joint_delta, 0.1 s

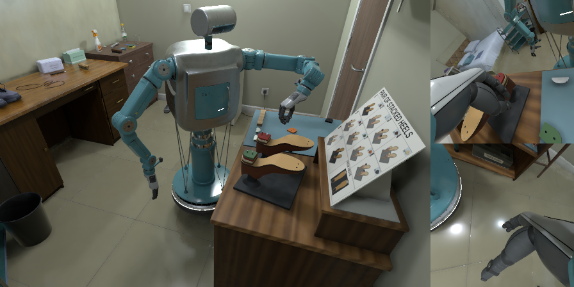R joints 31 51 -116 77 -15 -32 113, 107 -384 426, -49 -14 -86, 86 4 -50, 96, tips 15 -12 123, 21 106 124, 4 106 125. L joints 95 60 -79 102 115 -70 -49, 485 216 934, 0 -1 -100, -5 100 -1, 7, tips 15 -35 124, 24 -56 126, 7 -57 126. Torso joints 220. Base. Camera 1255 -525 1476, -75 37 -55, 44 90 1

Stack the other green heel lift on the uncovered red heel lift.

Rt500500500i500500500m500500500 L466476505440530440345506t500504500i500494500m500494500 B500500500
